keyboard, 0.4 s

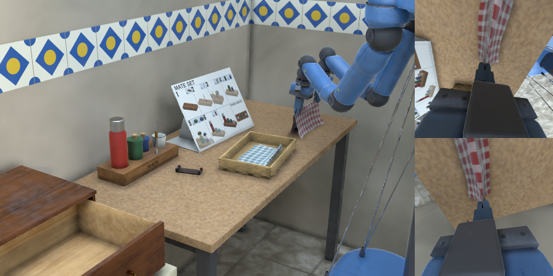R 530 749 2466, -12 99 8, -82 -14 56, 2. L 407 749 2289, -11 99 9, 82 14 -56, 2. Base. Camera 866, 0 36 93, 100 0 0

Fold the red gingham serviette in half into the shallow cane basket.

R> a59 r60 s34 i7 q2 j11 x2 L> a53 r60 s38 i7 q2 j11 x1
